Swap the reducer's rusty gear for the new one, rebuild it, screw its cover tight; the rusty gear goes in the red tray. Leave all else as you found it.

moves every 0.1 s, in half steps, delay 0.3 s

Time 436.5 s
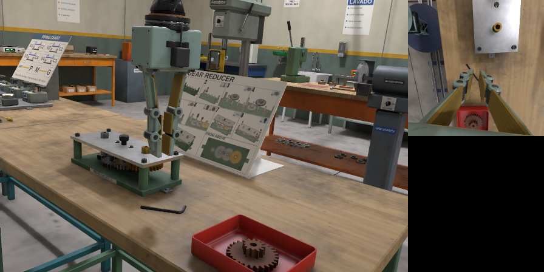C514 R482556438499600500570500571017e407383416

R515504480498444500500
R513506482498458500500
R510514489498472498500
R505538495500484498500
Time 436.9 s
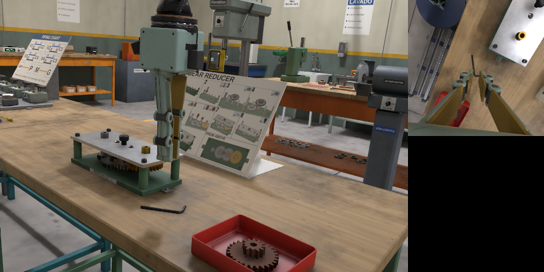C514 R486556433500600500530500595017e410384414

R500562498500494500500
R500582498
R500584500
R500566500
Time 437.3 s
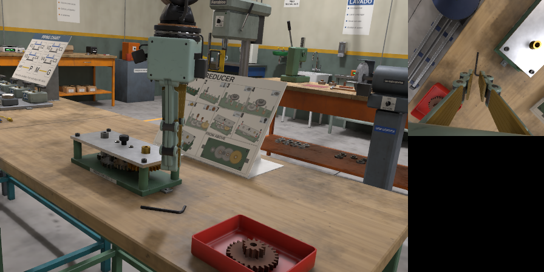C514 R487564432499600500516500599017e416387414

R500542500
R498518500
hold
hold
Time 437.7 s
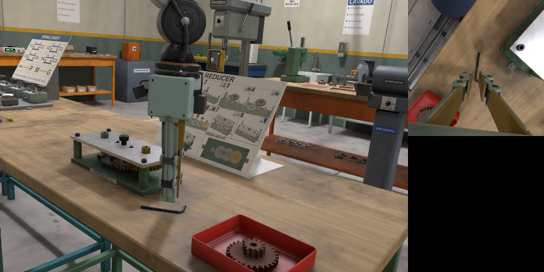C514 R487579432499600500517500599017e426395417

hold
R502500500
R502502502
R502512502
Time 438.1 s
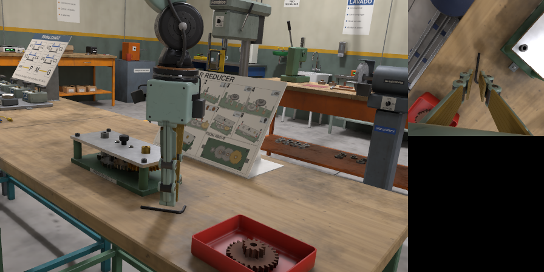C514 R487580432500600500517500599017e427395417

R500522500
R500524500
R500520500
R500514500
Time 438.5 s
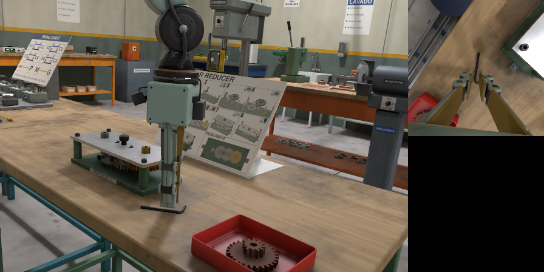C514 R487582432500600500517500599017e428396418

R500510500
R500504500
R500504500500498500497
hold
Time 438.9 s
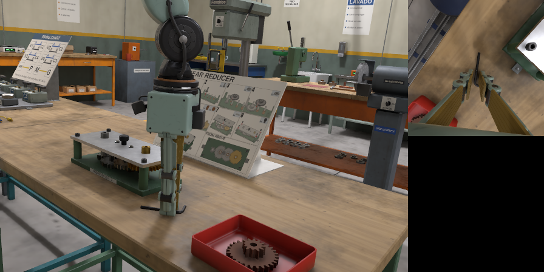C514 R487585432500600500517500599017e431398418

R500504500500500500492
R500504500500500500492
R500502500500500500492
hold
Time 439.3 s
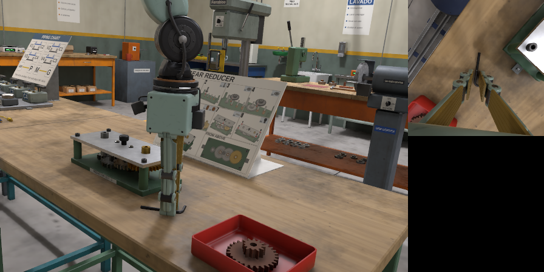C514 R487586432500600500516500599008e431398418

hold
hold
hold
hold
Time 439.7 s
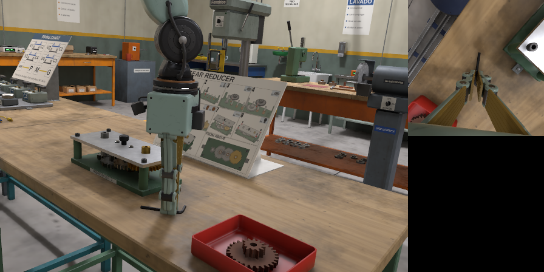C514 R487586432500600500516500599006e431398418

R500488500
R500470500
R500442500
R500420500
R500400502
R502398502498504502500
R501410506491512505500
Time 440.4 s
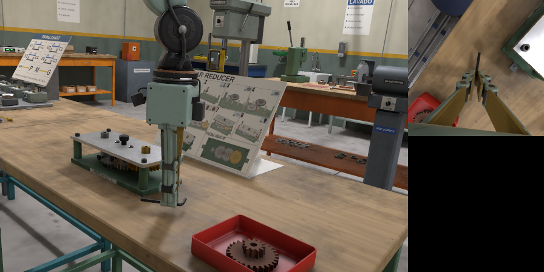C514 R487577432501600500516500599006e422392416

R502430512485520506500
R505460521476530508500
R506482525472540512500
R508498528469544515500
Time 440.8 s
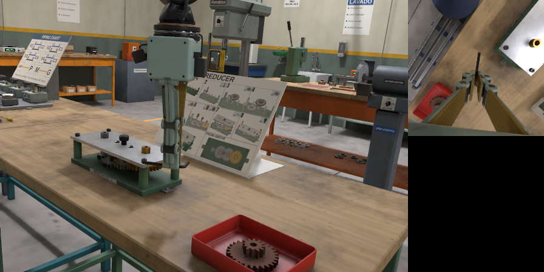C514 R487556433500600497522503597006e410384416

R506504527471544517500
R505506529473544518500
R504504527474546520500
R505504529476546524500
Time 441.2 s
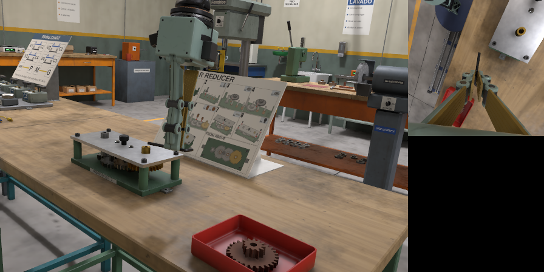C514 R488551438488597479549524584006e418391427

R505506529479546527500
R506508527481546529500
R504506527483546530500
R503506529487546532500
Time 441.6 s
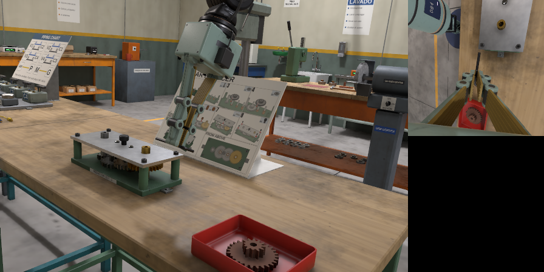C514 R489552445466589470568546557006e435405435

R503504529489546533500
R506504527492548535500
R503506529496548536500
R503506529498548536500
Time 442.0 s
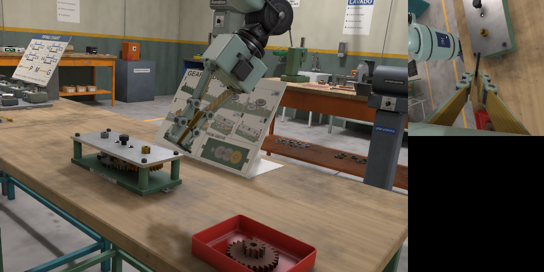C514 R490552451440576476571565527006e452423437

R503504529500550536500
R505504529504550535500
R505504529508550536500
R505504529511550534500
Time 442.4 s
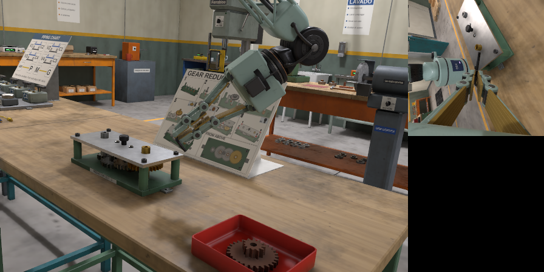C514 R491552458419559497559581501006e466439432

R507504530513550533500
R507502530515550531500
R508502528517550529500
R508502528519550530500
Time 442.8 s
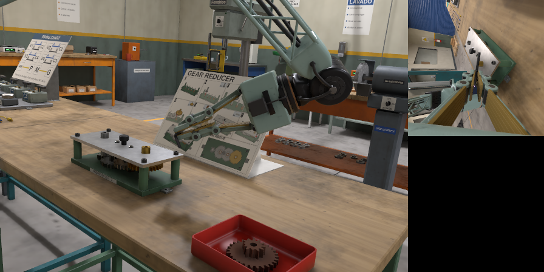C514 R492553464412538528536593488006e475451421

R508502528520550526500
R508502524517542521500
R505504517514532514500
R504516511509520510500
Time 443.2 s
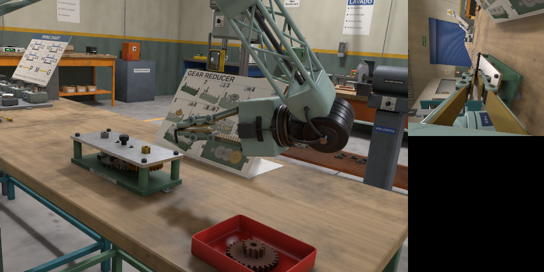C514 R494553471422514561511599492006e479456409

R501526504503510505500
R502530500
R500526500
R500516500
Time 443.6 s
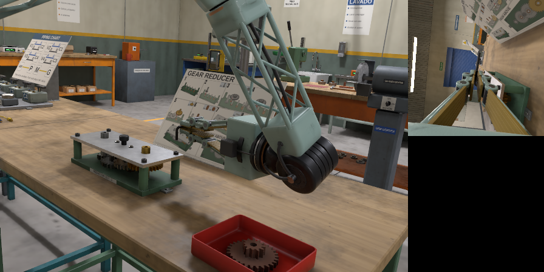C514 R495555474435500576500600500006e481459405

R500506500
hold
hold
R500502502
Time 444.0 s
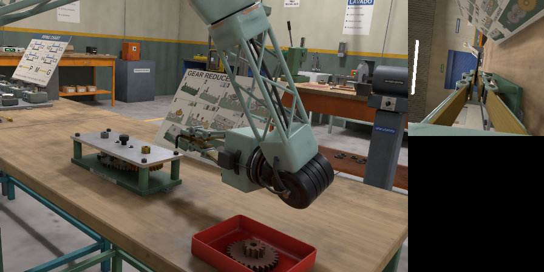C514 R495559474435500576500600500006e483462405

R500504502
R500506502502500500500
R500506500
R500506500
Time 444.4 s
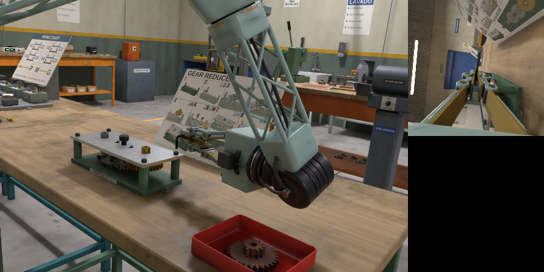C514 R495559475435500576500600500006e483462405

R500506500
R500508500
R500506500
hold
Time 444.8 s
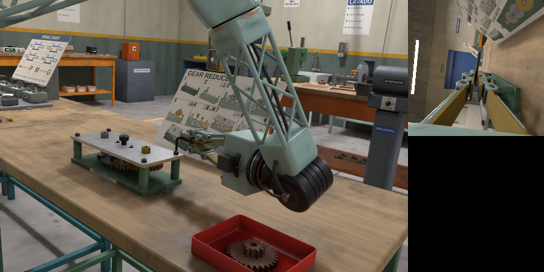C514 R495561475435500576500600501006e483463405

hold
hold
R500502500
hold
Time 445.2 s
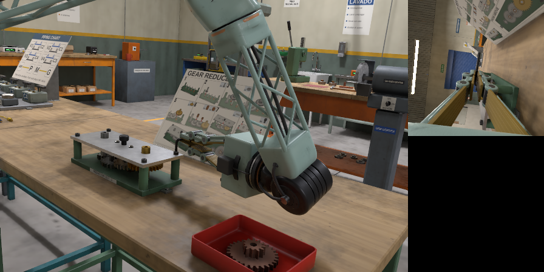C514 R495562475435499576500600501006e484464405

R500502500
R500502500500500500515
hold
hold
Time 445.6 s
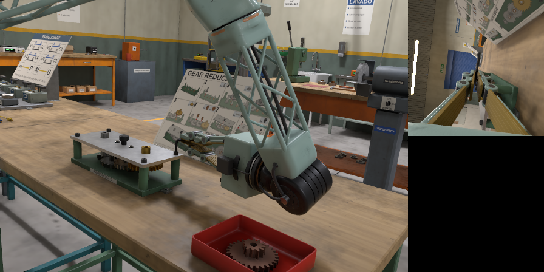C514 R495562475435500576500600500006e484464405

hold
hold
hold
hold
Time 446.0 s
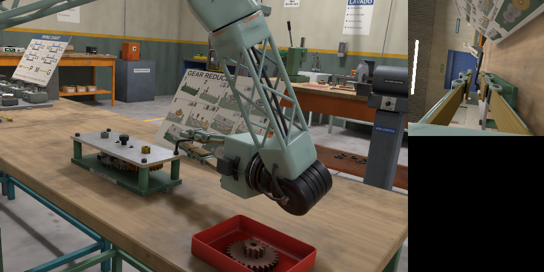C514 R495562475435500576500600500021e484464405

R510500487
R518498477
R520486475
R515470484
R507454493495500495500
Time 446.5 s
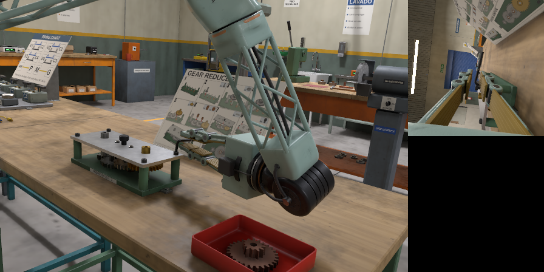C514 R497562472435500576500600500021e484465404

R502448500490500488500
R495460507478500476500
R496484513467502466500
R493494515462502461500
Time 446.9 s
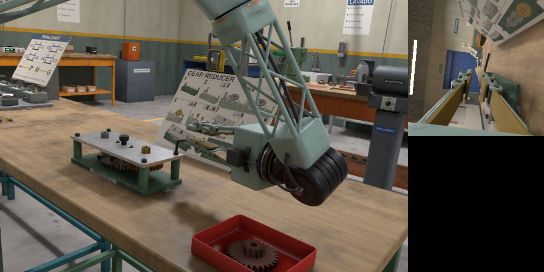C514 R499553470436505576504600497021e480456402

R495502515459502457500
R497504516457502456500
R498504514455504454500
R498504514453504454500
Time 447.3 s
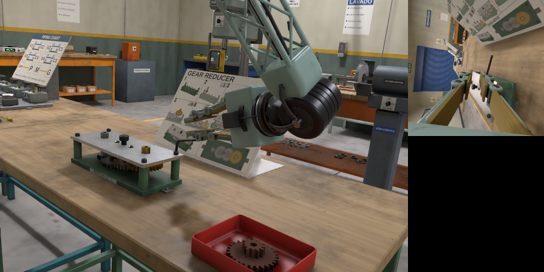C514 R497552473443540572529592472021e465432406

R495502515451504451500
R497504516449506451500
R493502515450508449500
R495500515450508449500
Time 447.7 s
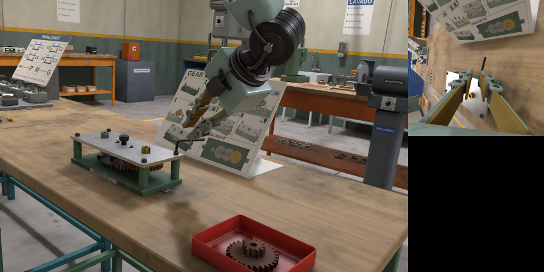C514 R497553477464575555553565446021e444408415

R495500515453508454500
R498502514460508461500
R498500510469506468500
R499500508477504478500
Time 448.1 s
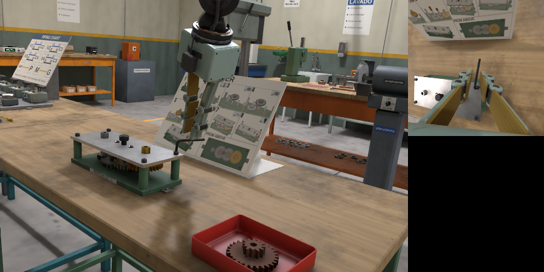C514 R496554480495596528565524428021e419392426

R499504506486502488500
R500510502
R502520502
R502528502
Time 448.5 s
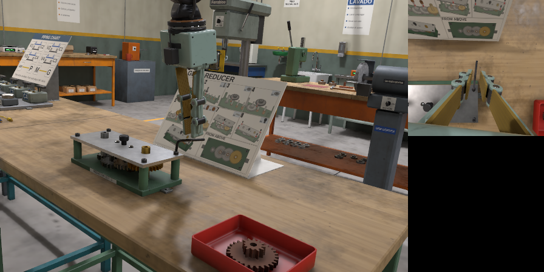C514 R496554481513598512565501424021e410388433

R504528503
R504518501
R502510500
R500506500500500500479
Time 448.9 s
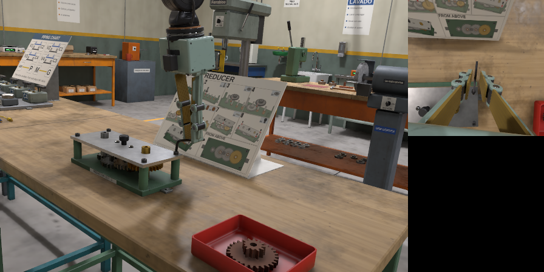C514 R496559482513599511565500424021e413390435

hold
hold
hold
hold
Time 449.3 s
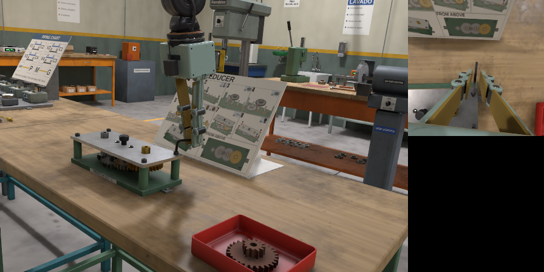C514 R496561482513599511565500424013e414391436

hold
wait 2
R503498492503516496500
R506496487505532493500
R507494483505542493500
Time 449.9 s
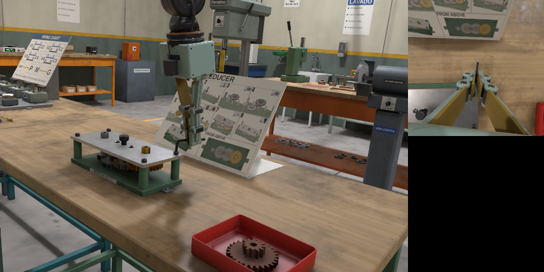C514 R496561482513599511565500424004e414391436

R507496481501546496500
R508498479498550500500
R506498479498550500500
R504498478500552502500
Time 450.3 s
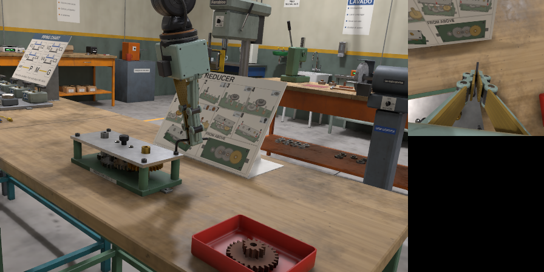C514 R497560479521597512545501411004e410388434

R502498476500554502500
R500498476498556502500
R496498473498560502500
R492498472500564502500
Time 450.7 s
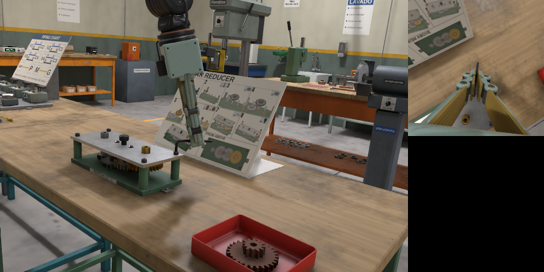C514 R499560475524597503510501400004e410389436

R489498470500570502500
R485498469498576502500
R481498470498580502500
R476498474500580502500
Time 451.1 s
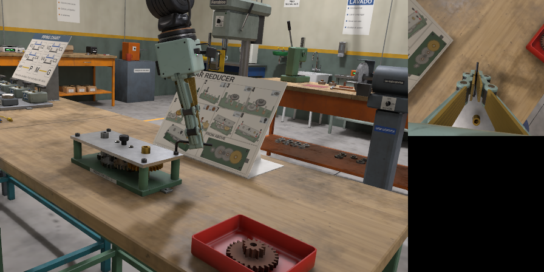C514 R498560470523597493467501406004e410389437

R474500475500578502500
R469500479497574504500
R468500483497570504500
R468500487499564504500
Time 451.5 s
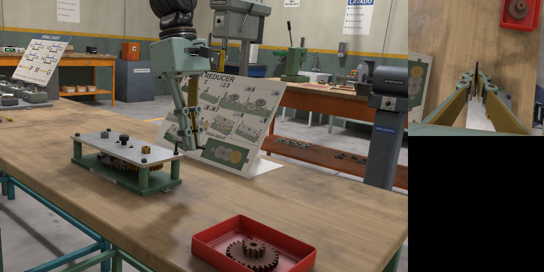C514 R495559465517597483424502436006e411391439

R467500489499558504500
R469500491499552506500
R473500493499542506500
R479500494499526504500
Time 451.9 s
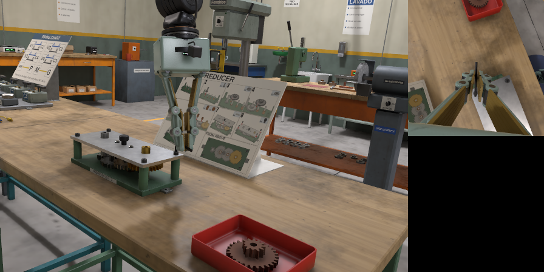C514 R491559462508597478403503475008e413392440

hold
hold
R487502496497500506500
R490502496497490506500
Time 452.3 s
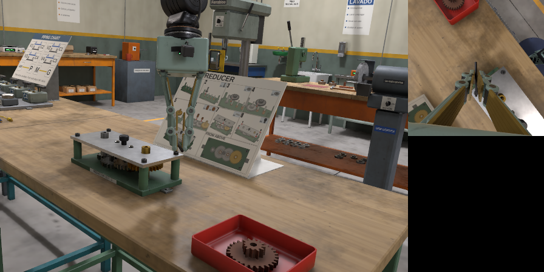C514 R489559462504597477400502494009e414392440

R496500499499482504500
R500500500500478502500
R506500501500478502500
R508500503500482502500
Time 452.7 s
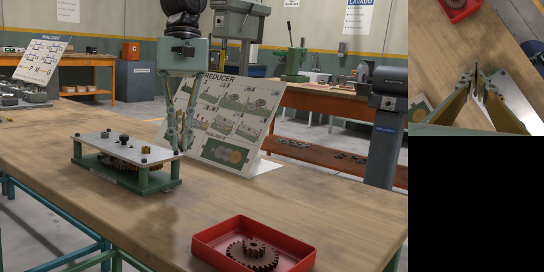C514 R489559462504597476401501485006e414392440

R504498503500490500500
R500496500
R500488500
R500480500
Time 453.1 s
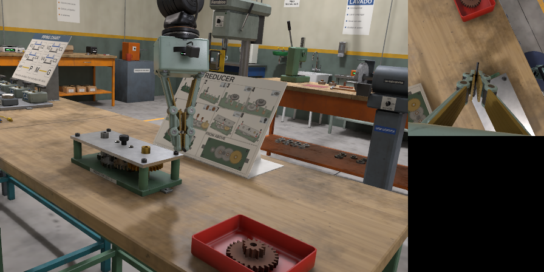C514 R490559462507597477405500470004e413392440

R500470500
R498464502500496502500
R488472508500488502500
R479486517500478500500
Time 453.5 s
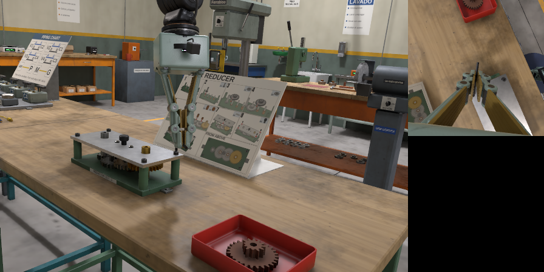C514 R490556462508597477405501469004e411390439

R463498530500460500500
R444500541500442500500
R433498550500432500500
R428498553502426500500
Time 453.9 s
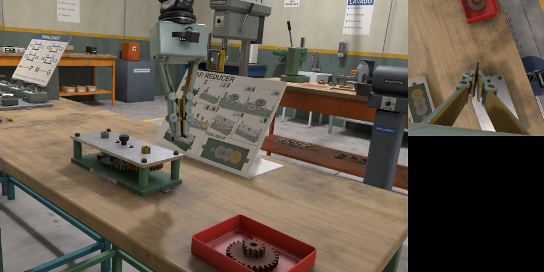C514 R487551464511597479410500457004e404387439

R428500555502424502500
R426500553501424504500
R426500555501424504500
R428500555503424505500
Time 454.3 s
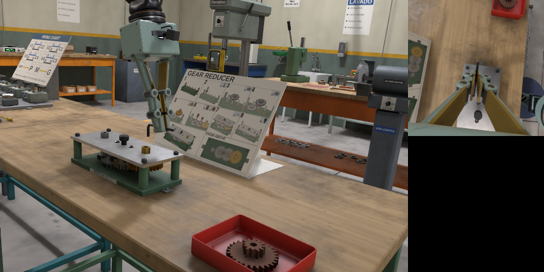C514 R472551475522597486444500417004e391381440

R428500553503426507500
R433502550503430507500
R438502546501434504500
R444500543501440504500
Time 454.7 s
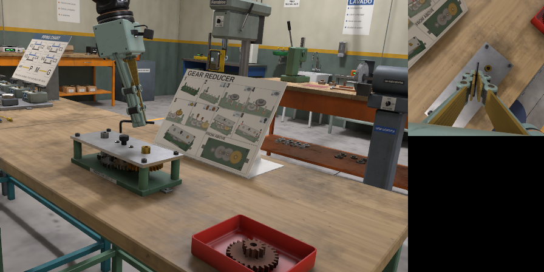C514 R456551487526597499499499400004e380377439

R447500540503444505500
R449500538503446505500
R451500539503446505500
R451502537501448504500
